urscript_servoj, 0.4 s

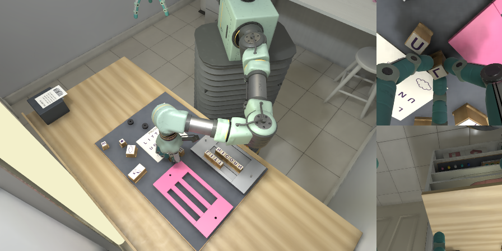R joints 111 36 -78 107 -117 136 115, 423 -158 236, 0 0 -100, 0 100 0, 142, tips 0 -82 147, 71 41 147, -71 41 147. L joints 75 81 -70 101 -130 117 94, 398 514 40, 0 0 -100, -42 91 0, 16, tips 0 15 146, 16 -8 147, -14 -7 146. Torso joints 259. Base. Camera 383 967 882, -6 -57 -82, -99 13 -1
servoj([1.9340, 0.6285, -1.3679, 1.8666, -2.0471, 2.3779, 2.0080]) # right
rq_move(0) # right
set_thumb([0.000, -0.082, 0.147]) # right
set_index([0.071, 0.041, 0.147]) # right
set_middle([-0.071, 0.041, 0.147]) # right
servoj([1.3119, 1.4219, -1.2259, 1.7576, -2.2768, 2.0384, 1.6441]) # left
rq_move(225) # left
set_thumb([0.000, 0.015, 0.146]) # left
set_index([0.016, -0.008, 0.147]) # left
set_middle([-0.014, -0.007, 0.146]) # left
set_torso([0.259])
set_base([0.000, 0.000, 0.0000])

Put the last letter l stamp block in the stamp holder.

servoj([1.3636, 1.4342, -1.2158, 1.7630, -2.3046, 2.1271, 1.5938]) # left
rq_move(252) # left
set_thumb([0.000, 0.013, 0.145]) # left
set_index([0.009, -0.005, 0.144]) # left
set_middle([-0.008, -0.005, 0.144]) # left
